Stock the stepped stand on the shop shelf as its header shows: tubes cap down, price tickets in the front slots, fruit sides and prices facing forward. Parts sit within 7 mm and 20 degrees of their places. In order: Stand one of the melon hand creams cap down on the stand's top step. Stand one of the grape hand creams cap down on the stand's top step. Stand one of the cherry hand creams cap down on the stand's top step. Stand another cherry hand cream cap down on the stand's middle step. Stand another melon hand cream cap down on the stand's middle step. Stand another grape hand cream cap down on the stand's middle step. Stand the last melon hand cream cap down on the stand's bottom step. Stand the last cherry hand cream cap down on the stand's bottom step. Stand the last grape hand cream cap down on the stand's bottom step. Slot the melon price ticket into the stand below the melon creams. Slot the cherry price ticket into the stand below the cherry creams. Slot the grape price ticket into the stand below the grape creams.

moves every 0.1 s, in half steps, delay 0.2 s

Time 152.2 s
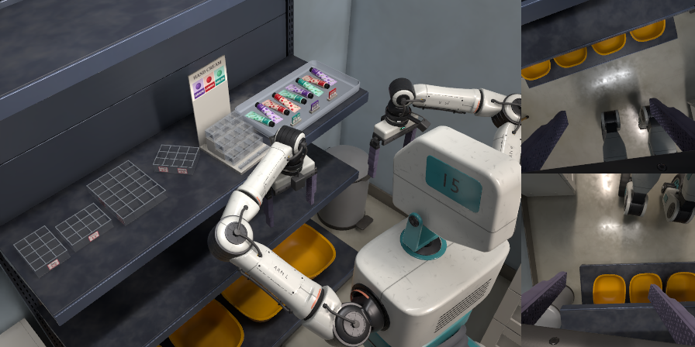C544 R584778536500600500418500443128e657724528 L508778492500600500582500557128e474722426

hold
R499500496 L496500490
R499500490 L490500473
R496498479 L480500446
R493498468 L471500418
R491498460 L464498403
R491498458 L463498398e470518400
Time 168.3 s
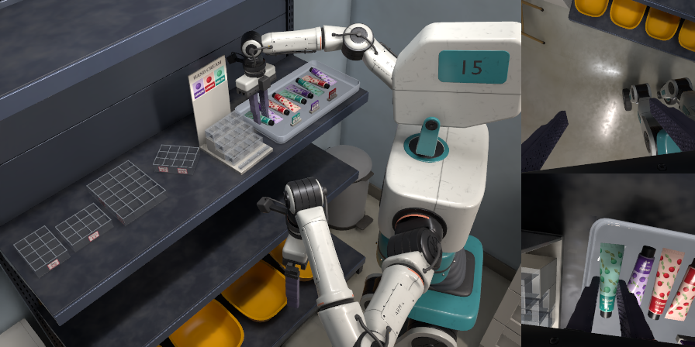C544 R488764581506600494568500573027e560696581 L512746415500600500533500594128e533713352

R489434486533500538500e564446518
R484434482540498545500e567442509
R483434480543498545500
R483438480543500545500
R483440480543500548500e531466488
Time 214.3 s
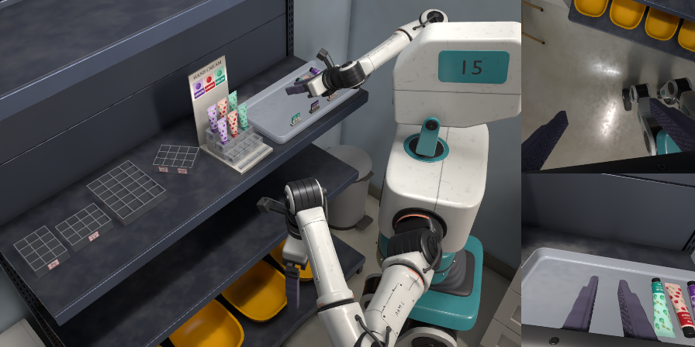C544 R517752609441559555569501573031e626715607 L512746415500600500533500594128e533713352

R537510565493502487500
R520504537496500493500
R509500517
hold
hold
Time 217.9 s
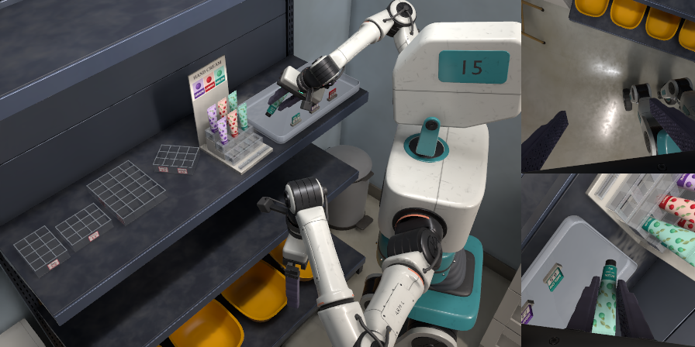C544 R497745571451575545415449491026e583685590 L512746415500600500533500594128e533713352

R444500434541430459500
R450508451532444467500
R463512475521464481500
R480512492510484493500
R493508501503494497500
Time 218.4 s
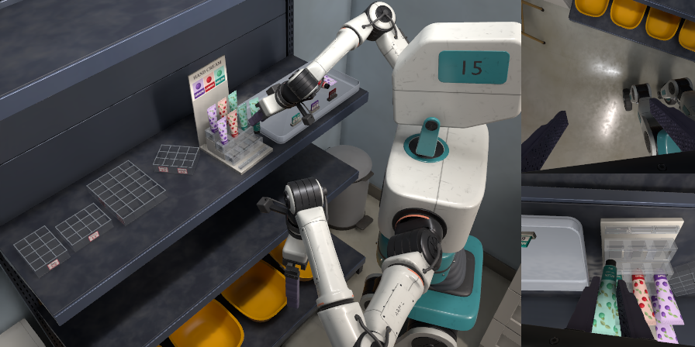C544 R483745553453577543430496429026e567681575 L512746415500600500533500594128e533713352

hold
R500500500
hold
R500500500
R501508501501502501500
R501516501
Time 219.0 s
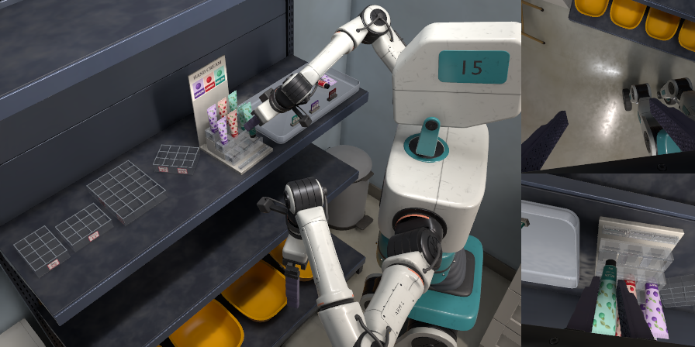C544 R481747552452577543433500426026e566681575 L512746415500600500533500594128e533713352

R503522497501502499500
R504524496
R501520499501500501500
R497514503504500504500
R501516501511500511500
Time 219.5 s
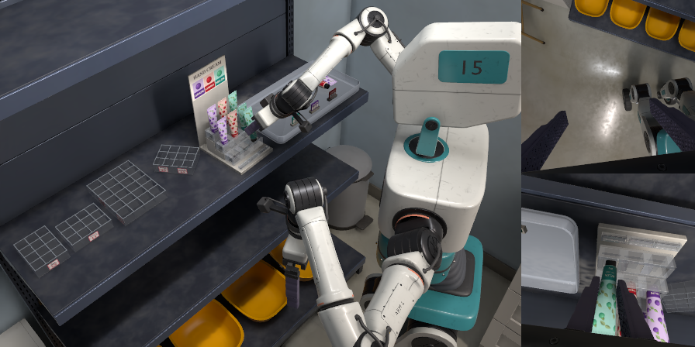C544 R482752552453576544432500427026e565683575 L512746415500600500533500594128e533713352

R506518494517500520510
R506514494514500517505
R503506497509500508500
R501502499504500504500
hold
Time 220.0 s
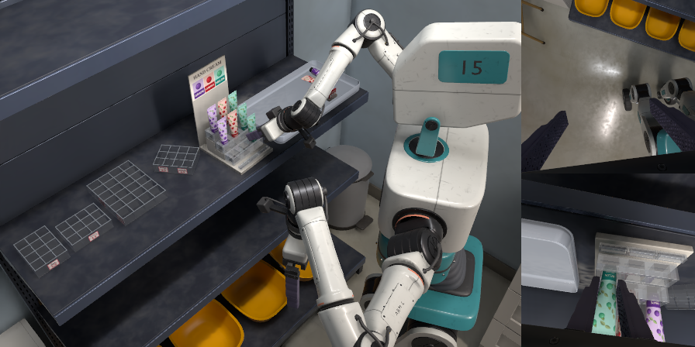C544 R483755551444565552432500427035e562682571 L512746415500600500533500594128e533713352

hold
hold
hold
hold
hold
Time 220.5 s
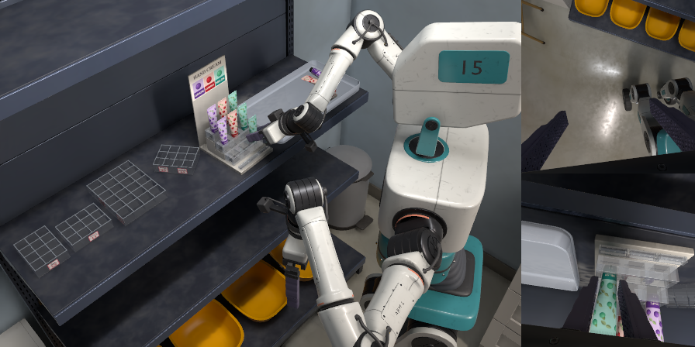C544 R483756551444564553432500427031e562682571 L512746415500600500533500594128e533713352

hold
hold
hold
hold
hold
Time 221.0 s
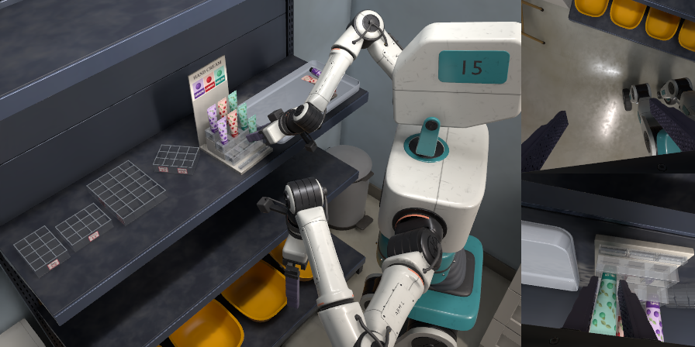C544 R483756551444564553432500427031e562682571 L512746415500600500533500594128e533713352

R504498496
R513496490
R521494481
R530494479496504501500
R538492498482516507500
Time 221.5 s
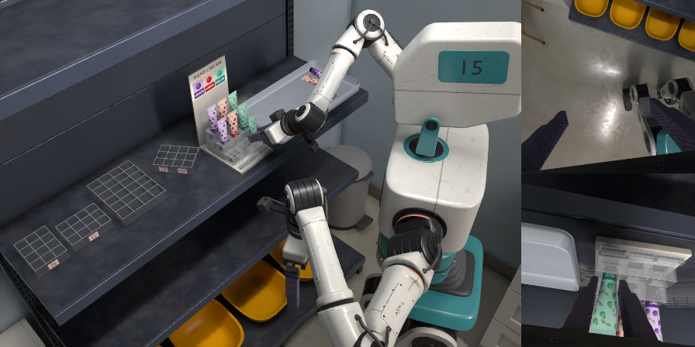C544 R485755549443564553432500427031e562681570 L512746415500600500533500594128e533713352

R544490527465532513500e544496546
R551492562445552519500e568510576
R554494587432570523500e588528596
R556494600431580522500
R556494603432584517500
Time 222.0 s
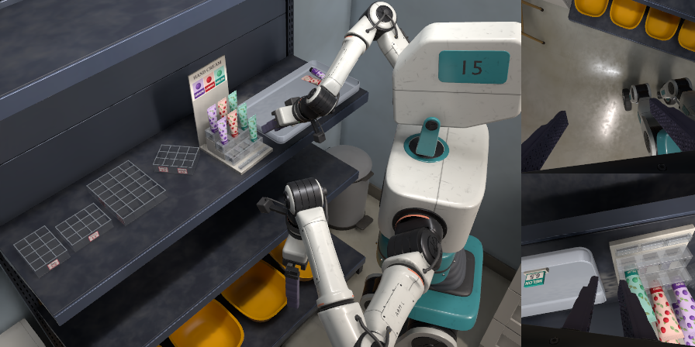C544 R498753560452575545413466465031e577683586 L512746415500600500533500594128e533713352

R556494600436590516500
R556494600441594512500
R554500601445596507500e565538534
R554506601451598505500e554530522
R556510600456602499500
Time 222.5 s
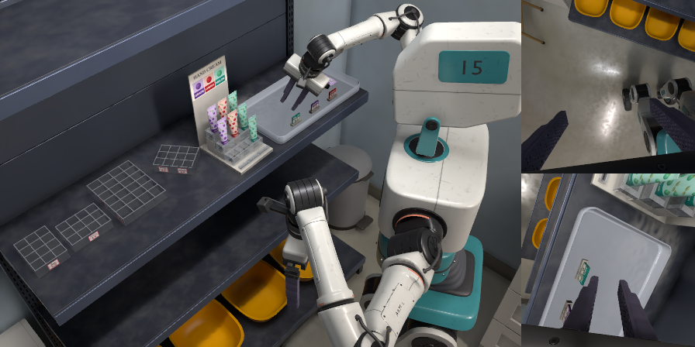C544 R513751588472593526432462563031e600697602 L512746415500600500533500594128e533713352

R556512600460604495500
R556516600465604490500
R556518600469604486500e503508503
R553516597476602482500
R549512590481594479500
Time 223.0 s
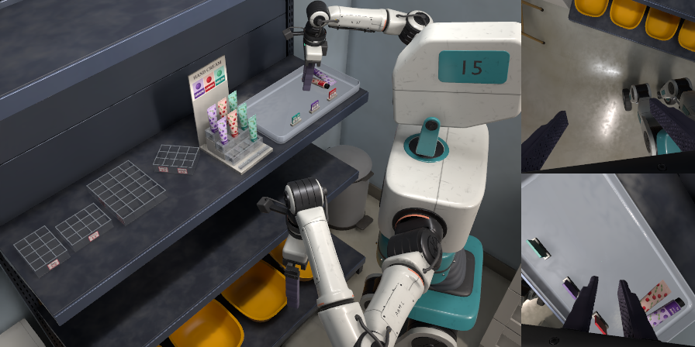C544 R529755615494600504520497598031e606703605 L512746415500600500533500594128e533713352

R536510566489572483500
R523506542494544489500
R511502520499520493500
R503500506503506497500
hold
